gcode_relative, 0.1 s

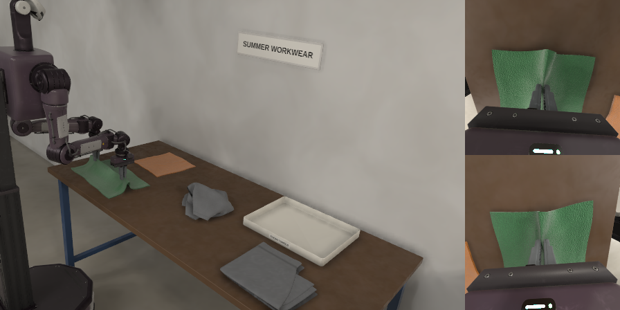R 421 -131 859, 0 0 -100, -100 3 0, 5. L 432 166 859, 0 0 -100, 100 -3 0, 5. Base. Camera -569 -1798 1757, 68 63 -36, 70 -71 8

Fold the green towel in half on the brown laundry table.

T1 G91 G1 X3.7 Y-0.1 Z11.9 A0.1 B0.2 C0.0 S7.3
T2 G91 G1 X3.7 Y0.2 Z11.6 A0.0 B0.0 C0.0 S7.0
